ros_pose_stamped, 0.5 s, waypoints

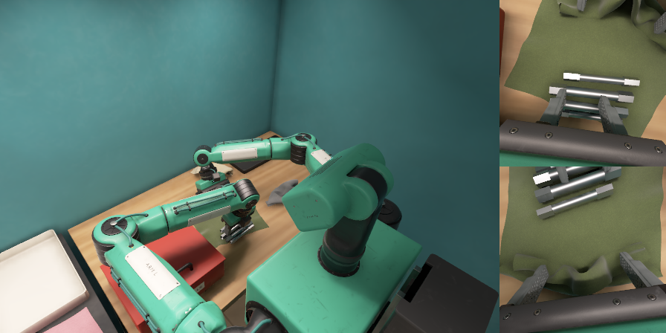R 597 -124 17, -41 3 -91, 8 100 0, 110. L 461 -88 30, 25 0 -97, 0 -100 0, 50. Base. Camera -63 374 841, 56 -56 -61, -69 -72 3
right_pose: {position: {x: 0.5972, y: -0.1237, z: 0.0167}, orientation: {x: -0.037, y: -0.977, z: -0.008, w: 0.208}}
right_gripper: {position: 0.1099}
left_pose: {position: {x: 0.4610, y: -0.0879, z: 0.0297}, orientation: {x: 0.992, y: 0.003, z: 0.128, w: 0.002}}
left_gripper: {position: 0.0499}
base: {forward: 0.0000, left: 0.0000, turn_left: 0.000}

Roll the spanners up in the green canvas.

right_pose: {position: {x: 0.6112, y: -0.1244, z: 0.0148}, orientation: {x: -0.044, y: -0.980, z: -0.006, w: 0.195}}
right_gripper: {position: 0.1100}
left_pose: {position: {x: 0.4613, y: -0.0872, z: 0.0260}, orientation: {x: 0.992, y: 0.003, z: 0.125, w: 0.002}}
left_gripper: {position: 0.0500}
base: {forward: 0.0002, left: 0.0001, turn_left: 0.001}
